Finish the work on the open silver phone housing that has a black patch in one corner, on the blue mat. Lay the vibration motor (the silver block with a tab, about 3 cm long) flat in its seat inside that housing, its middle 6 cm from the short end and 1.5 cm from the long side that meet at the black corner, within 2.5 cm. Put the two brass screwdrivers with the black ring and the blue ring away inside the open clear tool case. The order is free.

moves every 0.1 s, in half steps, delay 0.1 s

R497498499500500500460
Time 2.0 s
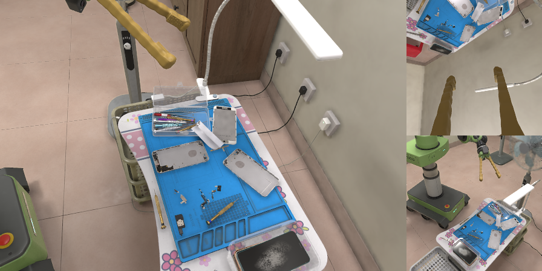C552 R496578353581556485518501598096e364437330

R501502497504504500460
R504510491510508502460
R508520485515514503460
R512528480522522507460
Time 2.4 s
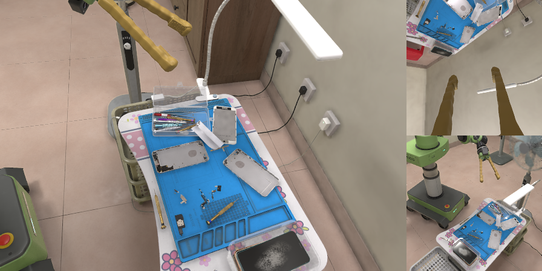C552 R497580352580558484522496597082e365437330

R513532477524526508460
R515532477526526507460
R513532477528526506460
R515532477527526509468
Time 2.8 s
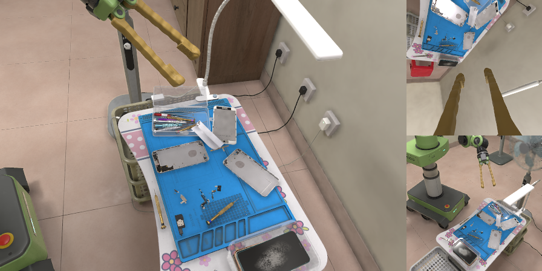C552 R500587347574564481540480589046e371440330

R515530477527526509500
R513530477526526507500
R513530477526526507500
R514530479526526507500
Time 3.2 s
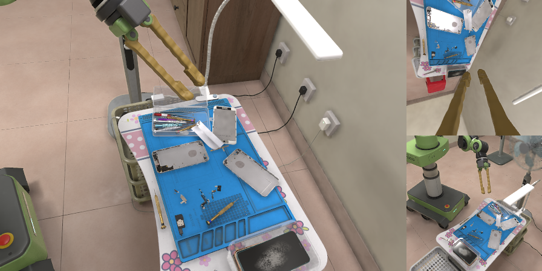C552 R504595342567572481558465574018e376443329

R516528478526526507500
R516530478526526507500
R514530479527526509500
R513528477527526509500
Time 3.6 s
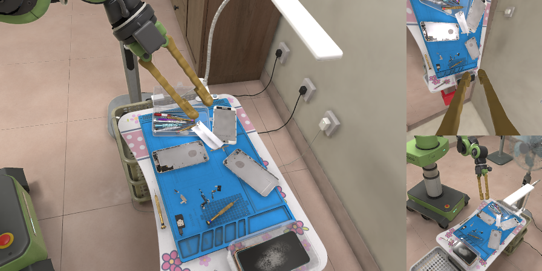C552 R507602338559579484573456552018e382447326

R513530477526526507500
R516530478528526506500
R514530479528524506500
R513530477526526507500
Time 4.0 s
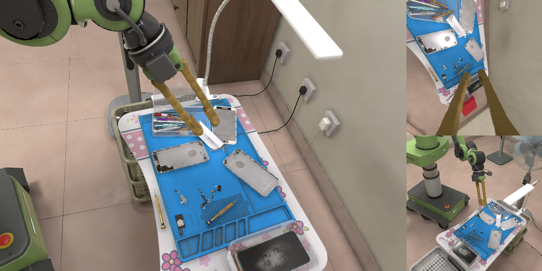C552 R511609333552585490583452527018e388451323

R514530479526526507500
R516532478526526507500
R514532479526526507500
R514532479526524507500
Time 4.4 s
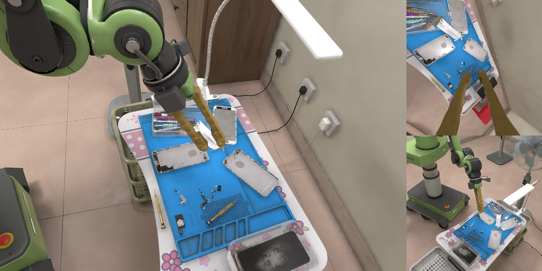C552 R514616329547588497588453500018e394455319

R516532478526524507500
R516534478527526509500
R515536481529526508500
R514536479528526506500
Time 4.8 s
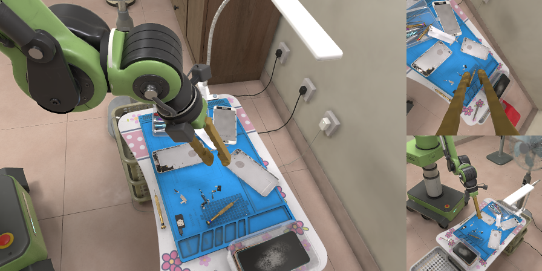C552 R517624324542590507588461473018e401461314

R514538479526526507500
R516538478526526507500
R516540478526526507500
R516540478526526507500
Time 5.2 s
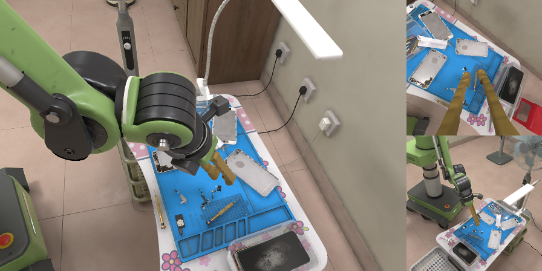C552 R521633320541590517582473449018e408469308

R517542480526524507500
R516544478526524507500
R515542481526524507500
R513538482523522506500
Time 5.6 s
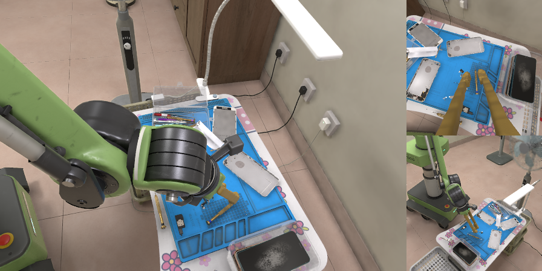C552 R525643315541587527571489431018e415479301

R509528486518516504500
R506518490511510503500
R502510495505506502500
hold
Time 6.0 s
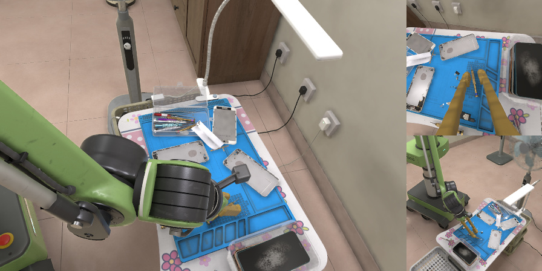C552 R527649313541585533563499422018e419487297

R499498498
R500498500500500500500
hold
R497506504500498500500
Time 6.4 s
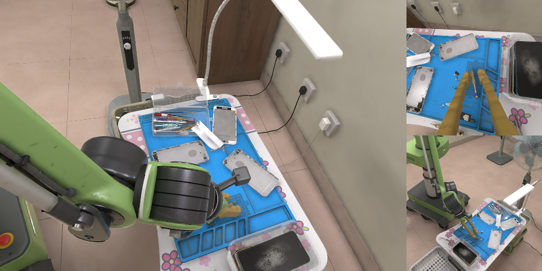C552 R527650313541585533563500422018e420488297

R495522507500496500500
R496530509500496500500
R497530506
R496526502500498500500
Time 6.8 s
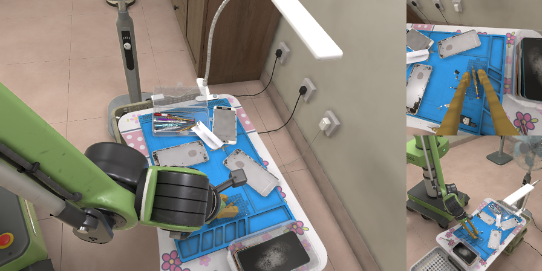C552 R526655314541585534564500423018e422491297

R497522499
R499512498
hold
hold
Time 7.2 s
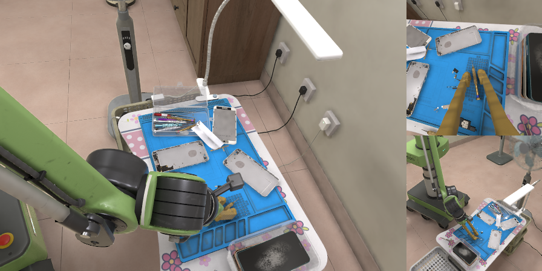C552 R526658314541585534565500424018e423494297

R500506500500500500491
R500506500500500500491
R500506500500500500491
hold
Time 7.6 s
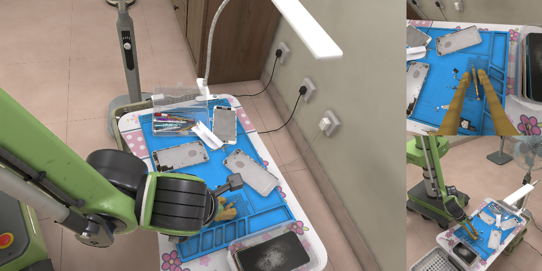C552 R526658314541585534565500424018e423494297

hold
R502506499498500501496
hold
R502506499500500500500
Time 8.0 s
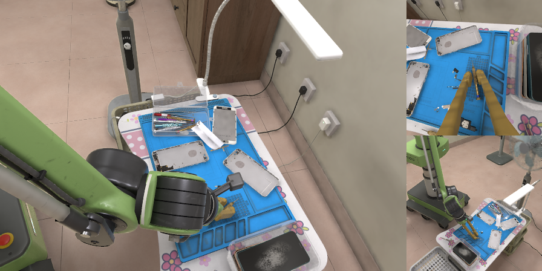C552 R526658315540585534565500424010e423494297

hold
hold
hold
hold
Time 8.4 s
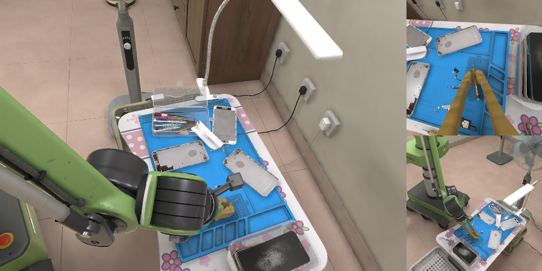C552 R526658315540585535565500424006e423494297

R500488500500502500500
R498468505500506500500
R489442522500514500500
R480434540500520500500
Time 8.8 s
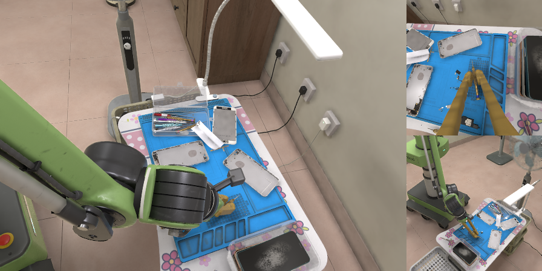C552 R525654316541585533562500422006e422492298

R470454563500522500500
R462482583500524500500
R459494591500522500500
R457496592500522500500
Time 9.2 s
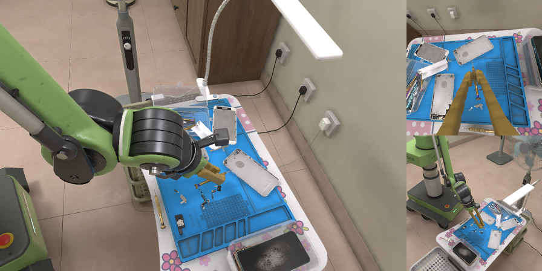C552 R519646331546585525548500412006e416481309

R457498590500522500500
R457498592500520500500
R457498590501520502500
R457498592501522502500
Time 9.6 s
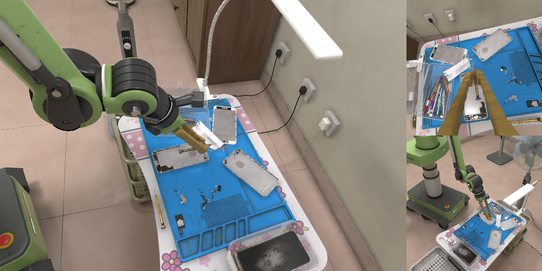C552 R510646352550585517533500406006e413478325

R457500590501522502500
R457504587501520502500
R464508577501518502500
R471510565501516502500
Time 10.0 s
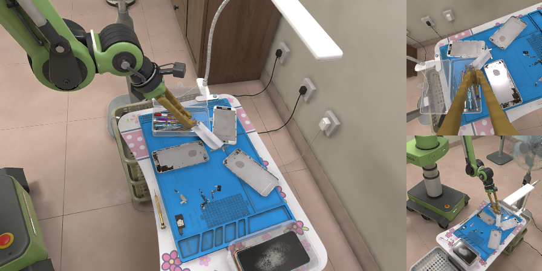C552 R501647371551586509517500401006e408477341

R477510548501512502500
R484506531500508500500
R493502513
R497500504
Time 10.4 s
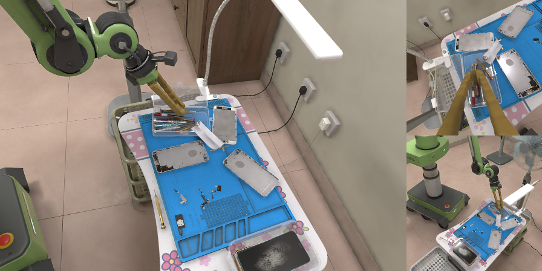C552 R497649381551586504509500400006e405479351

hold
hold
hold
hold
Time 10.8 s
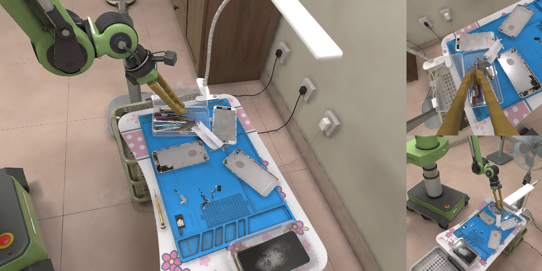C552 R497649381551586505509500400006e405479352

R499496498
R499494498
hold
hold
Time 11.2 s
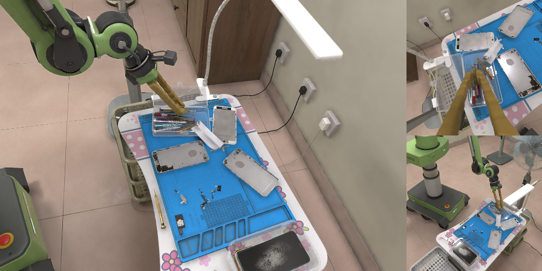C552 R497649381551586505509500400006e405479351

hold
R499514498
R499530498
R500530500
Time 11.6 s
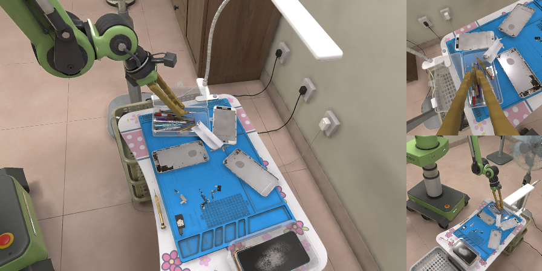C552 R497651381551586505509500400006e406480352

R497518499
R497510499
hold
R500498500
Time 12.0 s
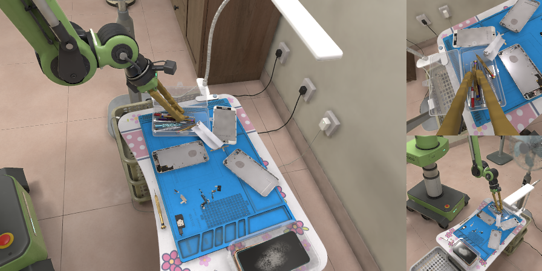C552 R496655381552586505509500400006e408484353

hold
hold
R499498498500500500508
hold
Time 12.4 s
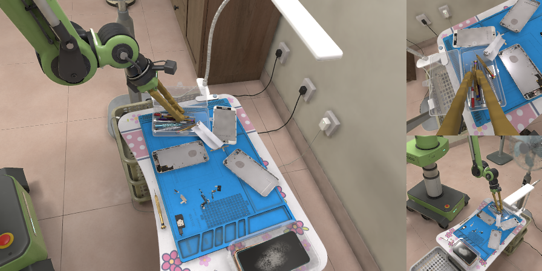C552 R497655381551586505509500400006e408484353

hold
hold
hold
hold
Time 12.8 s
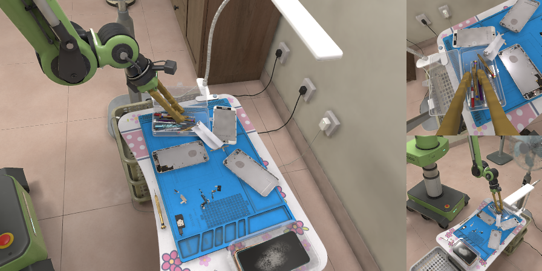C552 R496655381551586504509500400014e408484353

hold
R498484496501508502500
R497470490503518501500
R495462478503526501500
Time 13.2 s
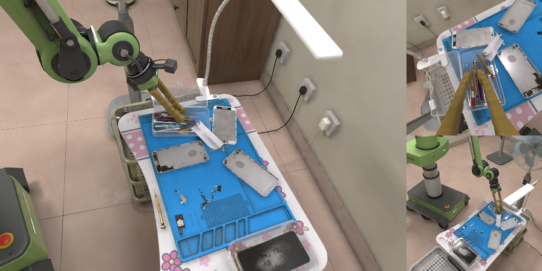C552 R496653380551586503505500400014e408483353

R495464464504532503500
R493472447504536503500
R491486435504538503500
R492494428504538503500
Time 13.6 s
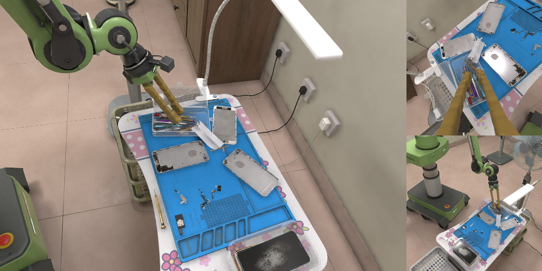C552 R495647371549587493480503402014e404477350

R491496426504538503500
R489498427505538502500
R489500427505536502500
R489500427505536502500
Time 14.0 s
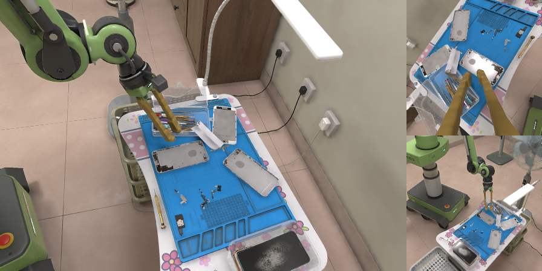C552 R493647355544588483453507412014e405475345

R492498428504538500500
R490498429503538501500
R489498427503538501500
R488498425504538500500
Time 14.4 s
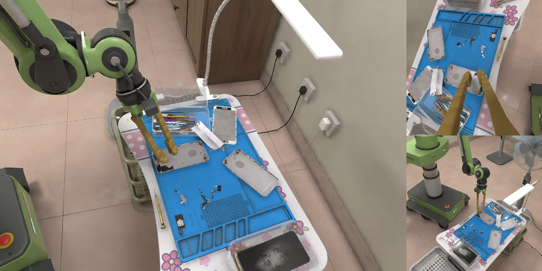C552 R491647339537589475430509429014e407474338

R490500424506536499500
R489504427504536500500
R489506431504536500500
R491508439504534498500
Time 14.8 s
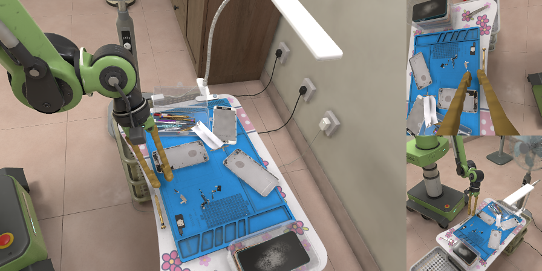C552 R488648323530591470413512452014e409474330

R492508450504528498500
R494508463502520499500
R496506475500514500500
R498502488
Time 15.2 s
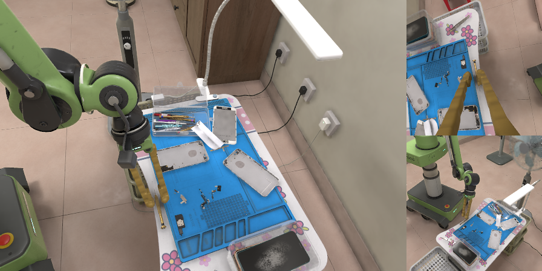C552 R487650313525591467406514469014e411475325

R498498496500502500500
hold
hold
R501512502500498500500
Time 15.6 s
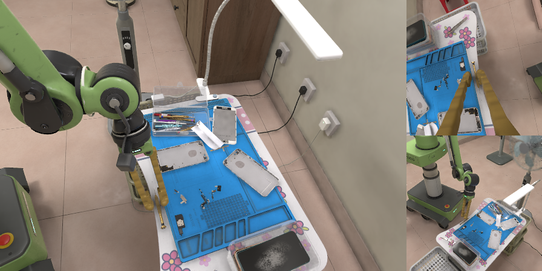C552 R487650312524591466405514471014e412476324

R502526504
R502532504500498500500
R500528500
R497522499
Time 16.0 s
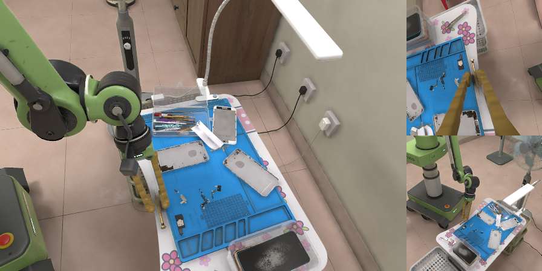C552 R487656313524591466406514470014e414480325

R495514498
R495510498
R497510499
hold
